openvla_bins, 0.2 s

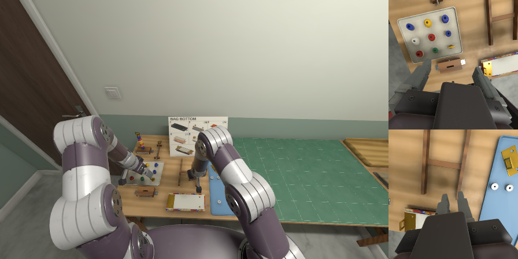R 2 287 856, -10 49 86, 96 -19 22, 22. L -279 228 770, 11 55 83, 91 28 -30, 94. Base. Camera 887, 0 -72 -69

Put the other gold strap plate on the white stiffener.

156 113 144 116 121 114 59 128 128 128 128 128 128 255 128 128 128
